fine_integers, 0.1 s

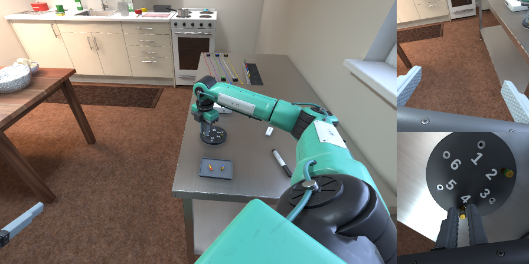R 566 -545 42, 0 -1 -100, -100 2 0, 14. L 535 53 233, 58 -72 -38, -82 -50 -29, 110. Camera 115 -62 586, 55 -54 -64, -70 -71 0
56615,-54484,4156,22022,-22372,84,1368,53495,5318,23266,19487,-13613,15230,11000

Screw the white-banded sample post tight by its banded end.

56587,-54407,4171,26709,-16364,74,1368,53500,5348,23261,19479,-13607,15244,11000
